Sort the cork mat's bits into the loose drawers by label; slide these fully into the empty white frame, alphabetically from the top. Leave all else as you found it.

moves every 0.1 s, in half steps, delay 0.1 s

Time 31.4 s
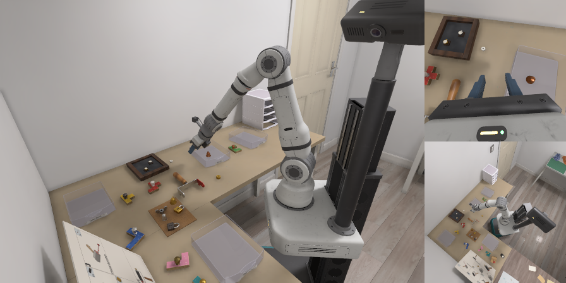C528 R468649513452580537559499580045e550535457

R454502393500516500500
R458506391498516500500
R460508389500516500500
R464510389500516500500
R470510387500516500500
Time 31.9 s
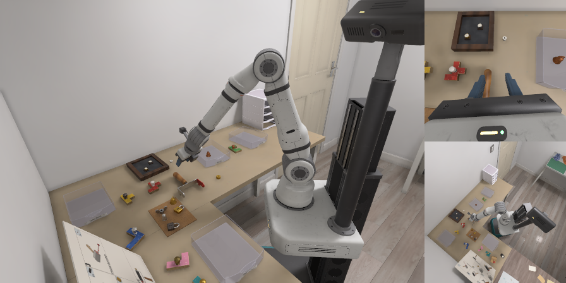C528 R455650483458579544572499570045e544536447

R474510387498516500500
R478512386498514500500
R480514388498514502500
R486516398498512502500
R490518412498512500500
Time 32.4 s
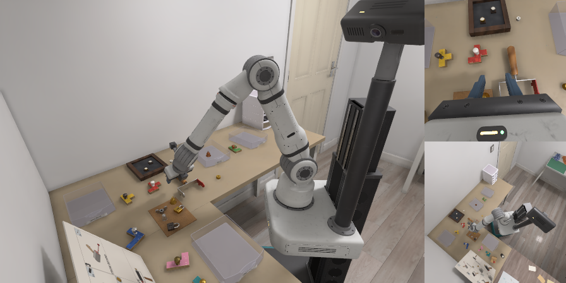C528 R449653454464579549580500559045e535539435

R493524438
R497526462500504500500
R500518484500502500500
R500506494
hold
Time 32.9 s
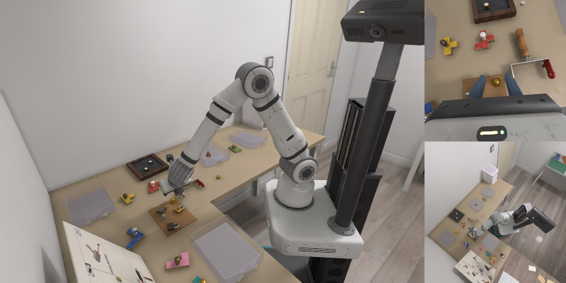C528 R448658442467580550583500555045e529543428

hold
hold
R500518502
R500536502
R500546502
R500542500
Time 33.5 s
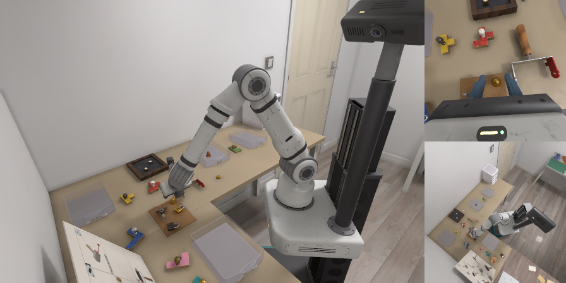C528 R448662442467580550583500555045e527544427

R500534500
R500526500
R500514500
hold
hold
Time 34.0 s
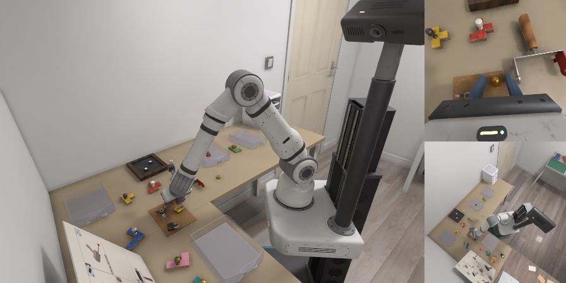C528 R448670442467580550583500555045e521548426

R500498500500500500460
R500498500500500500460
R500498500500500500460
R500500500500500500464
hold
hold
